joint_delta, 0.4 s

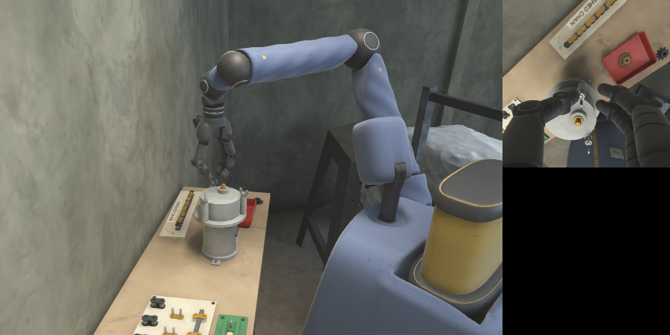R joints 150 9 -106 102 -72 57 -86, 549 124 226, 0 -1 -100, -1 -100 1, 28, tips 0 -22 175, 15 28 178, -15 27 178. Torso joints 301. Base. Camera -309 811 695, 66 -65 -38, -69 -72 4

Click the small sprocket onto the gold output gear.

R527494477486515527494504t500495501i500500500m500500500 T501 B500500500
